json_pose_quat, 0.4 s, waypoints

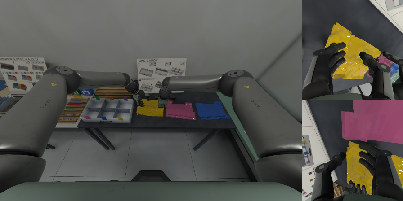R 678 -89 786, 42 -1 -91, -91 0 -42, 34, tips 0 -27 145, 23 24 146, 0 24 146, -23 23 146. L 678 50 791, 15 -39 -91, 31 -85 42, 35, tips 0 27 145, 23 -26 147, 0 -26 147, -23 -26 147. Base. Head 0 49. Camera 133 0 1432, 66 0 -75, 0 -100 0
{"right": {"position": [0.678, -0.089, 0.786], "rotation": [0.149, -0.691, 0.690, -0.157], "gripper": 0.034, "thumb": [0.000, -0.027, 0.145], "index": [0.023, 0.024, 0.146], "middle": [0.000, 0.024, 0.146], "ring": [-0.023, 0.023, 0.146]}, "left": {"position": [0.678, 0.050, 0.791], "rotation": [0.211, 0.962, 0.171, 0.038], "gripper": 0.035, "thumb": [0.000, 0.027, 0.145], "index": [0.023, -0.026, 0.147], "middle": [0.000, -0.026, 0.147], "ring": [-0.023, -0.026, 0.147]}, "base": [0.000, 0.000, 0.000], "head": [0.000, 0.852]}

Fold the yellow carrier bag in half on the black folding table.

{"right": {"position": [0.677, -0.089, 0.783], "gripper": 0.037, "thumb": [0.000, -0.028, 0.145], "index": [0.023, 0.027, 0.147], "middle": [0.000, 0.028, 0.147], "ring": [-0.023, 0.028, 0.148]}, "left": {"position": [0.678, 0.050, 0.782], "rotation": [0.214, 0.962, 0.165, 0.037], "index": [0.023, -0.026, 0.146], "middle": [0.000, -0.025, 0.147]}}
